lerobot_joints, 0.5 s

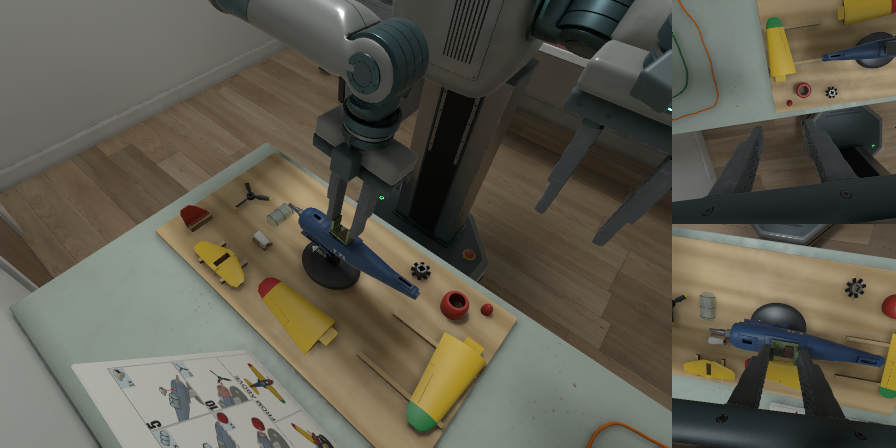R joints 102 -1 -95 92 -84 89 -89, 540 117 960, 9 -8 -99, -1 100 -8, 36. L joints 131 65 -106 119 -65 101 -126, 454 368 1105, 0 0 -100, 0 -100 0, 54. Torso joints 644. Base. Camera 833 349 1427, -47 -40 -79, -67 74 2
{"right_j1.pos": 101.9, "right_j2.pos": -0.5, "right_j3.pos": -95.0, "right_j4.pos": 92.1, "right_j5.pos": -83.5, "right_j6.pos": 89.0, "right_j7.pos": -88.8, "right_grip.pos": 28, "left_j1.pos": 130.8, "left_j2.pos": 65.1, "left_j3.pos": -105.5, "left_j4.pos": 119.2, "left_j5.pos": -64.6, "left_j6.pos": 100.8, "left_j7.pos": -125.8, "left_grip.pos": 42, "t1.pos": 644.3, "forward.pos": 0.0, "left.pos": 0.0, "turn_left.pos": 0.0}

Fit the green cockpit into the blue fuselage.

{"right_j1.pos": 99.5, "right_j2.pos": 1.5, "right_j3.pos": -93.1, "right_j4.pos": 90.2, "right_j5.pos": -81.0, "right_j6.pos": 87.8, "right_j7.pos": -92.4, "right_grip.pos": 20, "left_j1.pos": 130.8, "left_j2.pos": 65.1, "left_j3.pos": -105.5, "left_j4.pos": 119.2, "left_j5.pos": -64.6, "left_j6.pos": 100.8, "left_j7.pos": -125.8, "left_grip.pos": 42, "t1.pos": 644.2, "forward.pos": 0.0, "left.pos": 0.0, "turn_left.pos": 0.0}
